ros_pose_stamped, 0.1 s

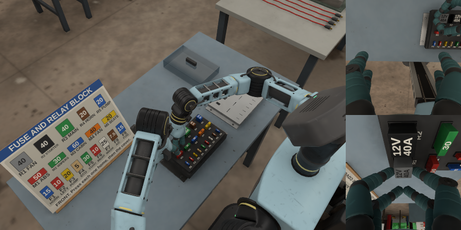R 461 80 83, 0 45 -89, -100 1 0, 27, tips 18 -21 130, 19 21 130, -19 7 127, -19 -8 127. L 379 203 254, 0 0 -100, 0 -100 0, 112, tips 19 66 131, 19 -66 131, -19 -66 131, -19 66 131. Base. Camera 96 441 1026, 39 -42 -82, -75 -66 -2
right_pose: {position: {x: 0.4607, y: 0.0797, z: 0.0830}, orientation: {x: -0.685, y: 0.690, z: 0.165, w: 0.163}}
right_gripper: {position: 0.0266}
right_thumb: {thumb_x: 0.0180, thumb_y: -0.0215, thumb_z: 0.1298}
right_index: {index_x: 0.0186, index_y: 0.0213, index_z: 0.1302}
right_middle: {middle_x: -0.0186, middle_y: 0.0072, middle_z: 0.1269}
right_ring: {ring_x: -0.0186, ring_y: -0.0079, ring_z: 0.1267}
left_pose: {position: {x: 0.3794, y: 0.2029, z: 0.2535}, orientation: {x: 1.000, y: 0.000, z: -0.001, w: 0.000}}
left_gripper: {position: 0.1117}
left_thumb: {thumb_x: 0.0186, thumb_y: 0.0661, thumb_z: 0.1310}
left_index: {index_x: 0.0186, index_y: -0.0660, index_z: 0.1311}
left_middle: {middle_x: -0.0186, middle_y: -0.0660, middle_z: 0.1311}
left_ring: {ring_x: -0.0186, ring_y: 0.0661, ring_z: 0.1310}
base: {forward: 0.0000, left: 0.0000, turn_left: 0.000}

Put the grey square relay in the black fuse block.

right_pose: {position: {x: 0.4608, y: 0.0789, z: 0.1002}, orientation: {x: -0.685, y: 0.690, z: 0.166, w: 0.164}}
right_gripper: {position: 0.0432}
right_thumb: {thumb_x: 0.0180, thumb_y: -0.0309, thumb_z: 0.1308}
right_index: {index_x: 0.0186, index_y: 0.0302, index_z: 0.1312}
right_middle: {middle_x: -0.0186, middle_y: 0.0243, middle_z: 0.1304}
right_ring: {ring_x: -0.0186, ring_y: -0.0239, ring_z: 0.1302}
left_pose: {position: {x: 0.3793, y: 0.2030, z: 0.2537}, orientation: {x: 1.000, y: 0.000, z: -0.001, w: 0.000}}
base: {forward: 0.0000, left: 0.0001, turn_left: 0.000}
